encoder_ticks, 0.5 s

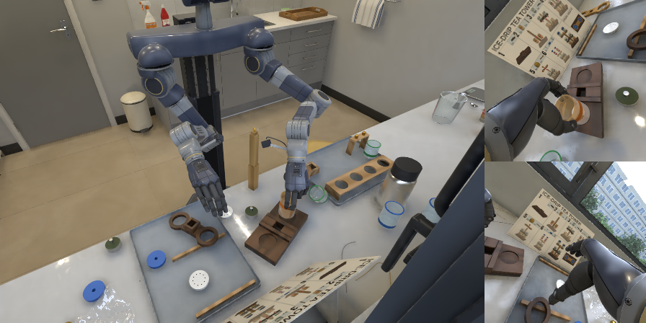R joints -54 32 68 117 -4 -70 -30, 541 -200 191, 42 0 -91, 91 2 42, 96, tips 15 -12 123, 21 106 124, 4 106 125, -13 107 122, -28 104 102. L joints 29 64 -78 82 51 -63 20, 577 47 114, -1 -1 -100, -85 52 1, 50, tips 15 -12 124, 24 -77 125, 6 -78 125, -10 -42 56, -22 -41 51. Torso joints 588. Base. Camera 1054 -371 800, -68 35 -64, 46 89 -1
1433,2409,2827,3381,1999,1254,1708,96,15,-12,123,21,106,124,4,106,125,-13,107,122,-28,104,102,2372,2777,1166,2985,2627,1336,2275,50,15,-12,124,24,-77,125,6,-78,125,-10,-42,56,-22,-41,51,588,0,0,2048

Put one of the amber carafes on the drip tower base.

1433,2409,2827,3382,2000,1253,1708,96,15,-12,123,21,106,124,4,106,125,-13,107,122,-28,104,102,2371,2753,1154,2962,2605,1365,2263,36,16,-35,120,23,-67,123,6,-65,122,-11,-42,56,-22,-41,51,588,0,0,2048
